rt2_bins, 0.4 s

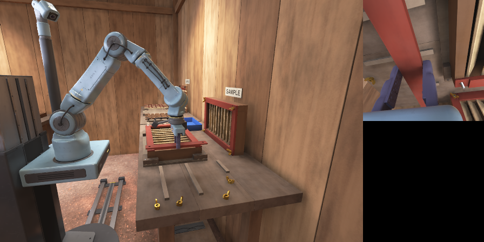R 534 -160 123, 0 0 -100, 0 100 0, 33. Base. Camera 403 -864 391, 21 95 -23, 98 -21 0

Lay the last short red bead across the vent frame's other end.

0 132 188 123 128 128 128 250 128 128 128
